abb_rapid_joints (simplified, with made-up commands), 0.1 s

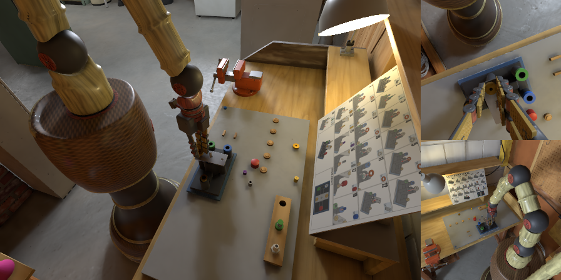R joints 42 5 43 110 0 22 16, 334 -276 918, 0 0 -100, 85 52 0, 22. Torso joints 291. Base. Camera 244 -775 1522, 17 65 -74, 94 -34 -8
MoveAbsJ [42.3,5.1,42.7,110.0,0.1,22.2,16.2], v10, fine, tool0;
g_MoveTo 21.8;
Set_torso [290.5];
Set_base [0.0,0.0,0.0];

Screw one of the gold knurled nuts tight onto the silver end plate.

MoveAbsJ [42.3,5.1,42.7,109.8,0.4,22.4,42.0], v10, fine, tool0;
g_MoveTo 12.8;
Set_base [0.1,-0.1,0.0];
